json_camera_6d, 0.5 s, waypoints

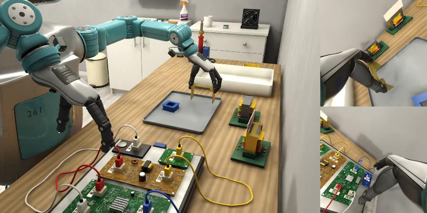R -143 52 549, 0 90 43, 87 21 -45, 96, tips 15 -12 123, 21 106 124, 4 106 125. L 167 -74 1143, 1 90 43, -92 -16 36, 84, tips 15 2 125, 21 -96 126, 4 -98 125. Base. Camera 516, 0 -90 -43
{"right": {"position": [-0.143, 0.052, 0.549], "rotation": [0.494, -0.374, 0.785, 0.870, 0.209, -0.447], "gripper": 0.096, "thumb": [0.015, -0.012, 0.123], "index": [0.021, 0.106, 0.124], "middle": [0.004, 0.106, 0.125]}, "left": {"position": [0.167, -0.074, 1.143], "rotation": [-0.395, 0.395, -0.829, -0.918, -0.163, 0.360], "gripper": 0.084, "thumb": [0.015, 0.002, 0.125], "index": [0.021, -0.096, 0.126], "middle": [0.004, -0.098, 0.125]}, "base": [0.000, 0.000, 0.000]}

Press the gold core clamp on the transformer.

{"right": {"position": [-0.143, 0.052, 0.549], "rotation": [0.494, -0.374, 0.785, 0.870, 0.209, -0.447], "gripper": 0.096, "thumb": [0.015, -0.012, 0.123], "index": [0.021, 0.106, 0.124], "middle": [0.004, 0.106, 0.125]}, "left": {"position": [0.187, -0.124, 1.106], "rotation": [-0.198, 0.417, -0.887, -0.980, -0.084, 0.179], "gripper": 0.069, "thumb": [0.017, -0.041, 0.123], "index": [0.020, -0.065, 0.126], "middle": [0.004, -0.083, 0.125]}, "base": [0.000, 0.000, 0.000]}
